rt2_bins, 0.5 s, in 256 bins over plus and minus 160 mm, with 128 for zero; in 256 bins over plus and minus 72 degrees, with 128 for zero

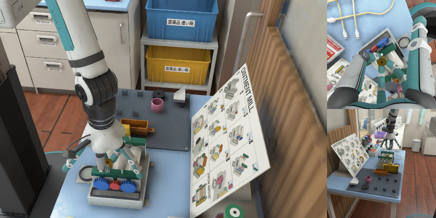R 453 -344 146, 0 0 -100, 0 100 0, 20, tips 0 -17 147, 100 -32 140, 11 15 147, -11 15 147, -89 -29 145. Base. Camera 617 -831 776, -4 75 -66, 100 8 4

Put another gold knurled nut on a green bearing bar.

0 128 128 126 128 128 128 246 128 128 128 128 128 128 128 128 128 128 128 128 128 128 128 128 128 128
